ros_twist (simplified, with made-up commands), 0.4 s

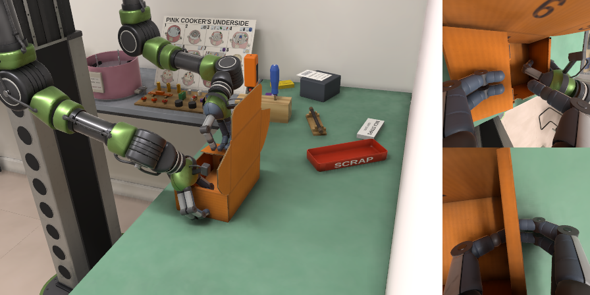R 511 -102 10, 47 2 -88, 7 -100 2, 4, tips 0 -11 128, 12 10 131, -12 10 131. L 477 24 117, 28 -49 -83, -6 -87 49, 34, tips 0 26 130, 12 -25 130, -12 -25 130. Base. Camera 1039 -850 696, -47 74 -48, 86 51 -5

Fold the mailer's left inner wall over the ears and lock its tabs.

right_twist: {linear: {x: 0.000, y: 0.000, z: 0.000}, angular: {x: 0.00, y: 0.00, z: 0.00}}
right_gripper: {position: 0.000}
right_thumb: {thumb_x: 0.000, thumb_y: 0.000, thumb_z: 0.000}
right_index: {index_x: 0.000, index_y: 0.000, index_z: 0.000}
right_middle: {middle_x: 0.000, middle_y: 0.000, middle_z: 0.000}
left_twist: {linear: {x: 0.013, y: 0.012, z: 0.023}, angular: {x: 0.00, y: 0.00, z: 0.00}}
left_gripper: {position: 0.034}
left_thumb: {thumb_x: 0.000, thumb_y: 0.000, thumb_z: 0.000}
left_index: {index_x: 0.000, index_y: 0.000, index_z: 0.000}
left_middle: {middle_x: 0.000, middle_y: 0.003, middle_z: 0.002}
cmd_vel: {linear: {x: 0.000, y: 0.000}, angular: {z: 0.000}}
